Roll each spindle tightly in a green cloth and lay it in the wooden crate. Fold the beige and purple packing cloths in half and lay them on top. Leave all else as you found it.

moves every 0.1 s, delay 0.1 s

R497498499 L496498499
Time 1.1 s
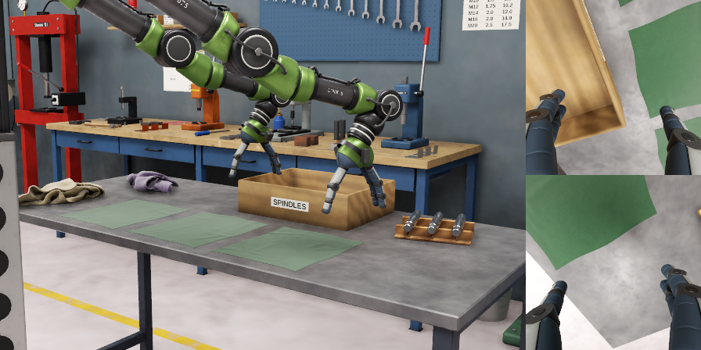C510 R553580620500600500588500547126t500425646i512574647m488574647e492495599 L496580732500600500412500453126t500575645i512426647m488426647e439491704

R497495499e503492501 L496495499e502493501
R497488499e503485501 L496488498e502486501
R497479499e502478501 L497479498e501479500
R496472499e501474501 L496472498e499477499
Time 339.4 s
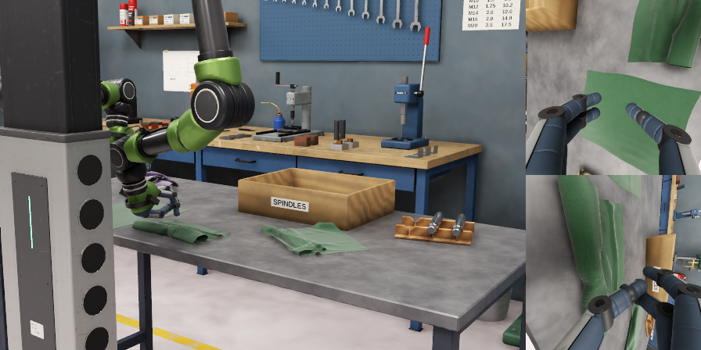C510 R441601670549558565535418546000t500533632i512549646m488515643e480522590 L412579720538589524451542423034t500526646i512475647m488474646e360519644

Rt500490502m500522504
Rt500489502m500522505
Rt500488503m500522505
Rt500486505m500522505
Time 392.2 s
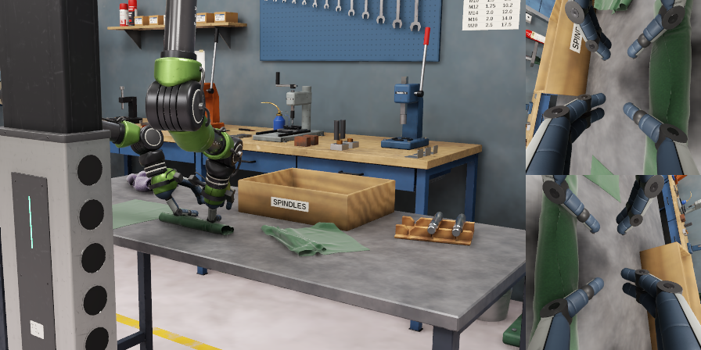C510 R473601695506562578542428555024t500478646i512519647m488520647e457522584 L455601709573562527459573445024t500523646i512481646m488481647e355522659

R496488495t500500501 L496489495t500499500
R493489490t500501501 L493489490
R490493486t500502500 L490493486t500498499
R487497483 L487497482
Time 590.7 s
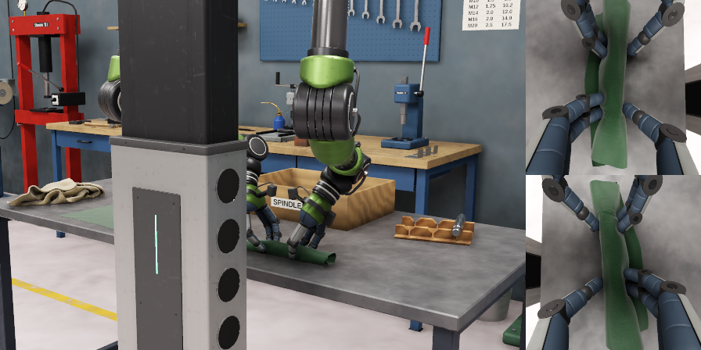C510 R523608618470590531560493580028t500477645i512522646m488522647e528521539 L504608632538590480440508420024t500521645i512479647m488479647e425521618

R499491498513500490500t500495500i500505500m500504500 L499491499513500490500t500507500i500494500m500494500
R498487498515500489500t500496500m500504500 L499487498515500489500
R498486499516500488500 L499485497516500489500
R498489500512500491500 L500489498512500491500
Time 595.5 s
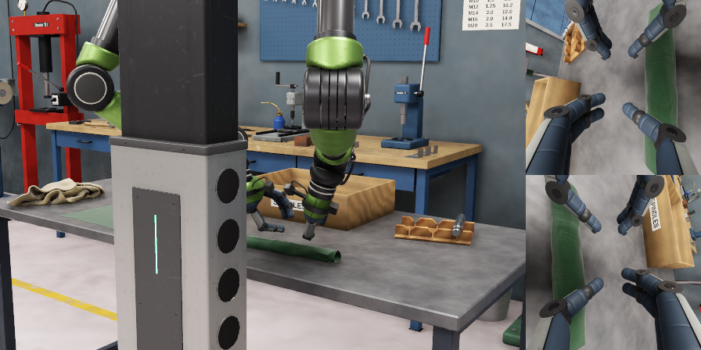C510 R532596631501565576541431559024t500478646i512520647m488519647e530514522 L513596645570565528459569440023t500521646i512481647m488480646e405514619

R493512492t500501500 L493512491
R497515496 L496514495
R499513499 L499513498
R501509501 L501509501
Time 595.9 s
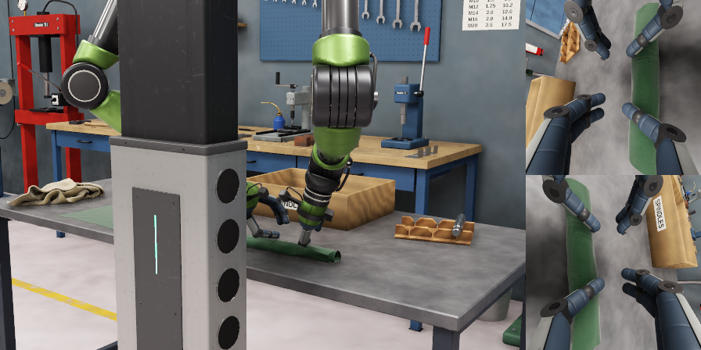C510 R530600629501565576541431559023t500479645i512520647m488519647e533513520 L511600642571565528460570441023t500521646i512481647m488480646e402513622

R502505503 L502506503
R505504507 L504504507
R508504511t500496501 L507504512t500504501
R511504515t500494502 L510504515t500505502
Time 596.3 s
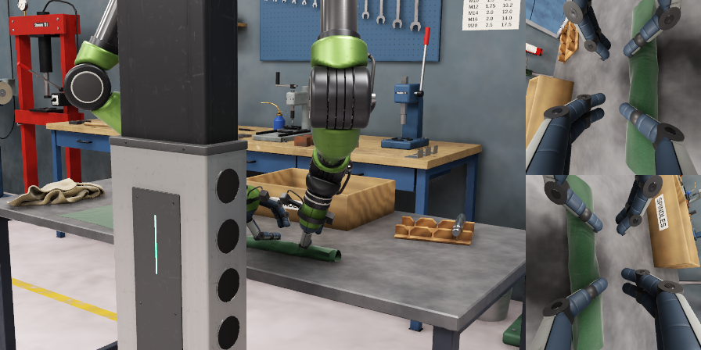C510 R530601630501565576541431559019t500483644i512520647m488519647e532514521 L511601643571565528460569441019t500517644i512481647m488480646e404514621

R512505517t500493502 L512504518t500506502
R513505518t500492502 L512504518t500507502
R513505517500500499500t500491502 L512505518t500508502
R513505517t500490503 L512505518t500509502
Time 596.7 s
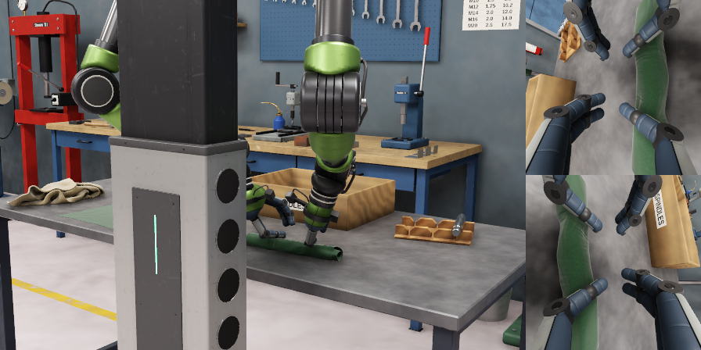C510 R534602635500565576541431559019t500484644i512520647m488519647e529516526 L515602648571565527459569440019t500517645i512481647m488480646e409516618

R513505517 L512505518t500509502
R511505515t500491502 L511505516t500510502
R509505512 L509504513
R506504508t500492501 L506503509
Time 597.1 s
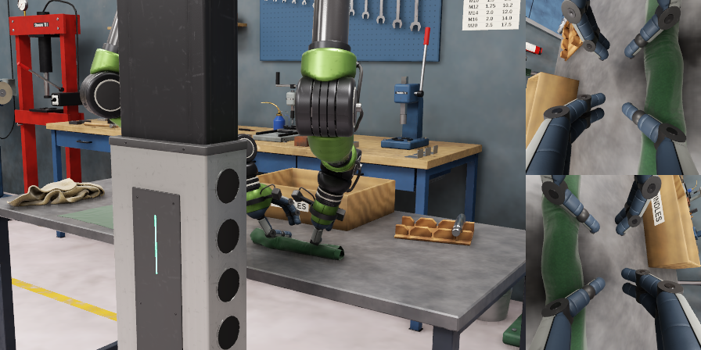C510 R538602641501566575541431560023t500479646i512520647m488519647e528518532 L519602653570565527459569440024t500521646i512481647m488480646e415518616

hold
Rt500495501 Lt500503501
Rt500496500
Rt500497500 Lt500502500
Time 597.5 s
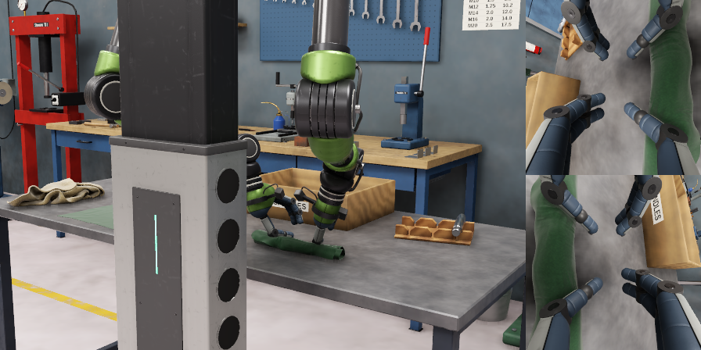C510 R539602643501566575541431560026t500476646i512520647m488519647e528519534 L520602655570566527459569440026t500524646i512481647m488480646e417519616

Rt500498500 Lt500501500
Rt500498500 L499501500
R500498498t500498500 L499497500t500501500
R500493498t500498500 L499491499t500501500
R498486496t500499500 L498485497t500500499
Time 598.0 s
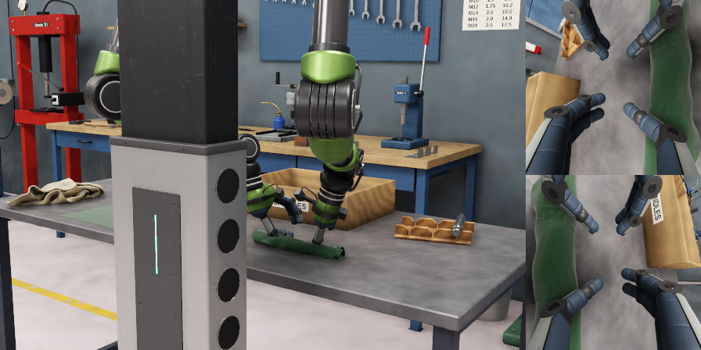C510 R539602642501566575541431560025t500477646i512520647m488519647e528519534 L520602655570566527459569440025t500523646i512481647m488480646e417519616

R496481494 L496481494t500499500
R492483489t500503500 L492484489t500498500
R489490484 L489489484t500498500
R487498481 L487497481
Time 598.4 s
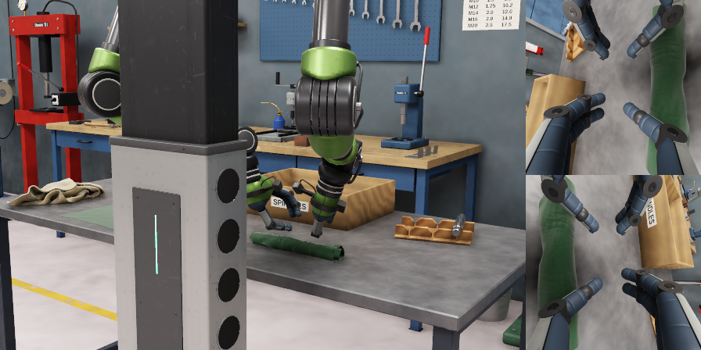C510 R538597641501565576541431559026t500477646i512520647m488519647e527518530 L519597654570565528459569440025t500522646i512481647m488480646e414517615

R487504482 L487503481
R491509487 L491510487
R495513492 L495514492
R498514496 L498514497
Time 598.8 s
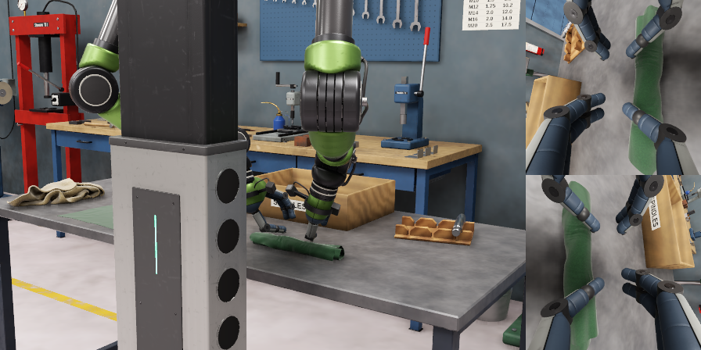C510 R534598635501565576540430559023t500479646i512520647m488519647e529516525 L515598648571565528459569441023t500521646i512481647m488480646e408515617

R500512499 L500511500
R502507503 L502507502
R504505505t500498500 L503505505
R506504509 L506504509
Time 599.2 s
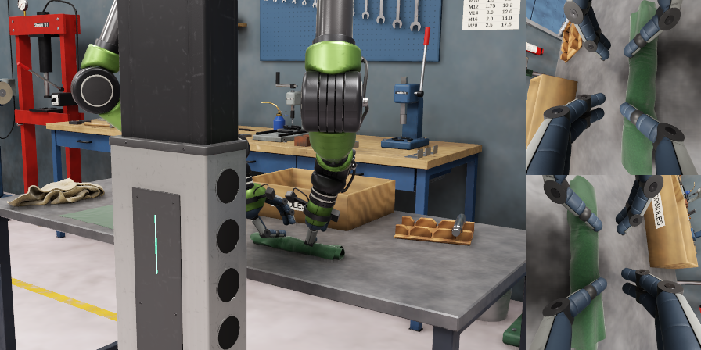C510 R534601635501565576541430559019t500483645i512520647m488519647e529516525 L515601647571565528460570441019t500517644i512481647m488480646e408516618

R509504513t500495501 L508504514t500505501
R511504516t500494502 L511504516t500506502
R512504517t500493502 L512504518t500507502
R512505517t500492502 L512504517t500508502
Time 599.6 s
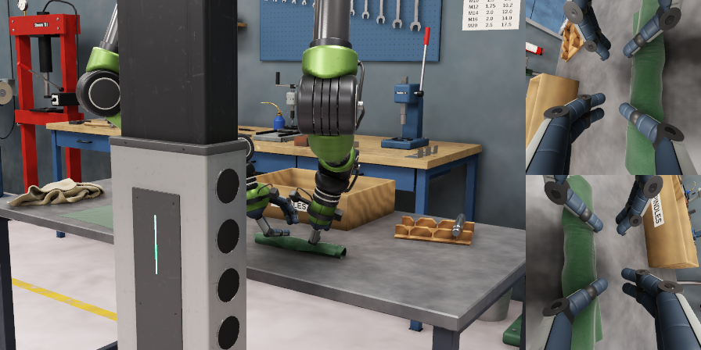C510 R536601639501565576541430559019t500484644i512520647m488519647e528517529 L518601651571565528460569440019t500517644i512481647m488480646e412517616

R513504517t500491503 L511504518t500508502
R513505517t500490503 L512505518t500509502
R512505516t500490503 L511504517
R511505514t500491502 L510504514t500508502
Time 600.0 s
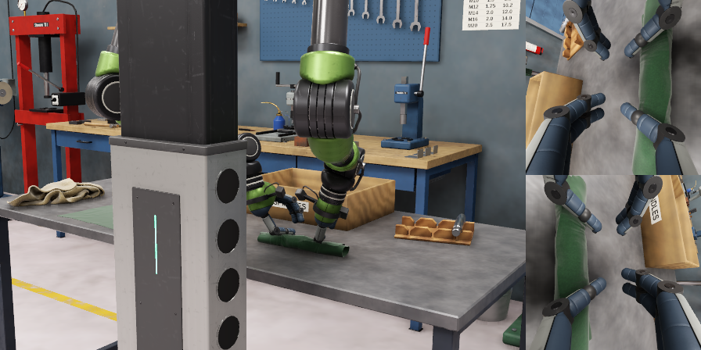C510 R540602644501565576541431560021t500481645i512520647m488519647e528520535 L521602657571565528459569440021t500519645i512481647m488480646e418519616

R508505510t500491502 L507504511
R505505506t500492501
Lt500505501
R501504500 Lt500504501
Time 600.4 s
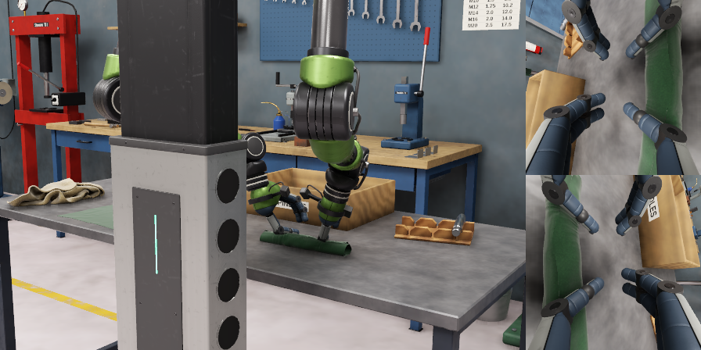C510 R542602648501566575541431560024t500478646i512520647m488519647e528521539 L524602661570566527459569440025t500523646i512481647m488480646e422520617

hold
Rt500495500 Lt500503500
Lt500502500
R500502499 L500500500
R500496499t500496501 L500495500t500502500
R499490497 L499489499
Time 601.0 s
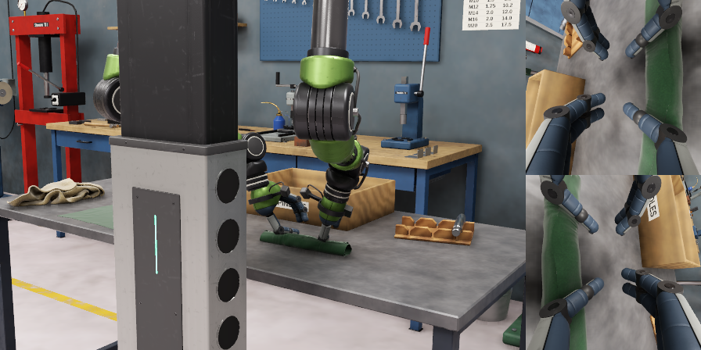C510 R543602648501566575541431560024t500478645i512520647m488519647e528521540 L524602661570566527459569440024t500522646i512481647m488480646e423520617

R498484496 L498483497t500501500
R495483492t500501500 L495481493t500498499
R492486488t500504499 L492486488t500497499
R489493485 L489494484
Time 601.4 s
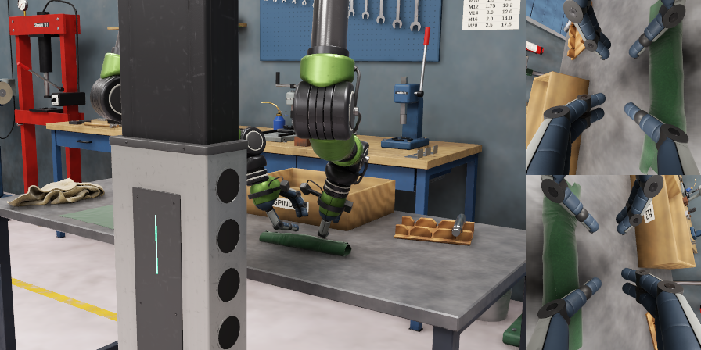C510 R542598647501566575541431560028t500475646i512520647m488519647e527520537 L523598660570565528459569440026t500524646i512481647m488480646e420520616

R489500484t500503499 L489501483t500498500
R491507487t500502500 L491507486
R494512491 L494512491
R497514496 L497514496
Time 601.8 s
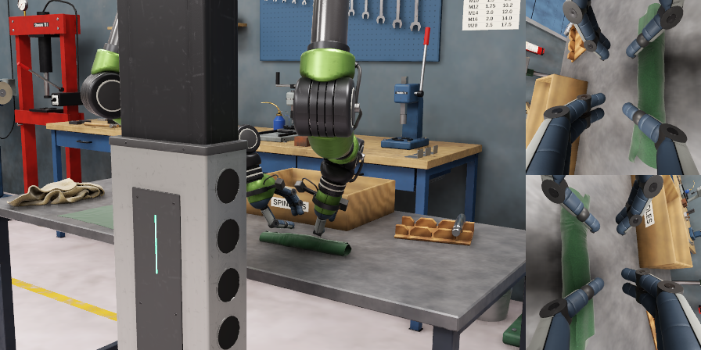C510 R539597642501565576540430559024t500479645i512520647m488519647e527518532 L520597655571565528459569441023t500521645i512481647m488480646e415518616

R499513498 L499513499
R501509501 L501509501
R503506503 L502505503
R505504507 L504504507
